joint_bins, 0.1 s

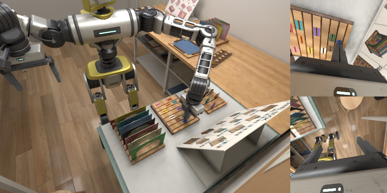R joints -5 119 29 126 -54 89 -135, 298 -286 340, 0 0 -100, 0 -100 0, 110. L joints 81 52 -99 94 83 -75 -40, 460 268 66, 0 0 -100, 99 13 0, 1. Torso joints 435. Base. Camera 795 -110 700, -62 27 -73, 38 92 2

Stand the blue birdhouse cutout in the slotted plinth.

128 128 128 128 128 128 128 255 128 128 128 128 128 128 128 1 128 128 128 128
